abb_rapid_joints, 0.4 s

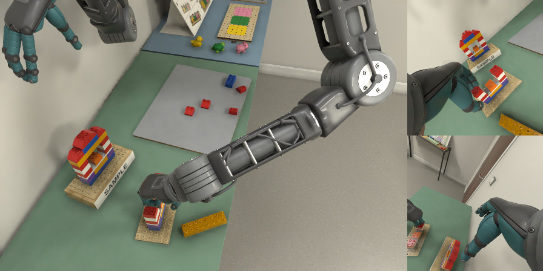R joints 5 -7 -31 142 -24 -115 14, 380 -85 475, 0 0 -100, 100 0 0, 96, tips 15 -12 123, 21 106 124, 4 106 125, -13 107 122. L joints 17 40 -49 92 73 -52 -61, 412 143 149, 2 0 -100, -10 100 0, 40, tips 15 -19 124, 23 -73 125, 6 -74 125, -10 -40 65. Torso joints 624. Base. Camera 653 391 800, -56 -31 -77, -47 88 0
T_ROB_R: MoveAbsJ [5.2,-7.1,-31.3,142.1,-23.6,-114.9,14.1], vmax, fine, tool0;
T_ROB_R: g_MoveTo 96.0;
T_ROB_R: Set_thumb [14.9,-12.0,123.1];
T_ROB_R: Set_index [21.1,105.6,124.2];
T_ROB_R: Set_middle [3.9,106.3,125.3];
T_ROB_R: Set_ring [-12.6,106.7,121.6];
T_ROB_L: MoveAbsJ [17.5,40.5,-49.4,92.3,72.8,-52.1,-61.0], vmax, fine, tool0;
T_ROB_L: g_MoveTo 39.7;
T_ROB_L: Set_thumb [15.0,-19.1,124.1];
T_ROB_L: Set_index [23.2,-73.4,125.5];
T_ROB_L: Set_middle [6.3,-74.1,125.0];
T_ROB_L: Set_ring [-9.7,-40.0,65.4];
Set_torso [623.8];
Set_base [0.0,0.0,0.0];

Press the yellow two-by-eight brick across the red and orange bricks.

T_ROB_R: MoveAbsJ [5.1,-7.1,-31.4,142.1,-23.6,-114.9,14.1], vmax, fine, tool0;
T_ROB_L: MoveAbsJ [19.1,43.1,-50.5,88.6,82.5,-60.9,-82.2], vmax, fine, tool0;
T_ROB_L: g_MoveTo 39.4;
T_ROB_L: Set_thumb [15.0,-18.6,124.0];
T_ROB_L: Set_index [23.0,-73.4,125.3];
T_ROB_L: Set_middle [6.1,-74.3,125.0];
T_ROB_L: Set_ring [-9.9,-40.7,64.9];
Set_base [0.1,0.0,0.0];
